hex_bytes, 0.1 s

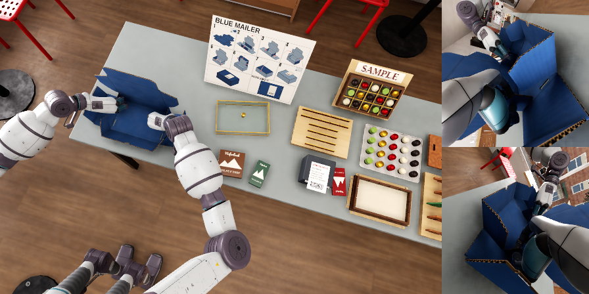R -213 1103 452, 14 89 44, -96 1 28, 0, tips 24 45 134, 28 67 136, 9 56 78. L -426 1098 545, 18 77 61, -98 9 17, 0, tips 23 -51 131, 28 -69 135, 8 -56 78. Base. Camera 1936, 2 96 29, 100 -2 0

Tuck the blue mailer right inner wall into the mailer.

800800800800800800F7A8007C97F47F38517F48007F3834800800800800800800FFF800800800800800800800800800800800800
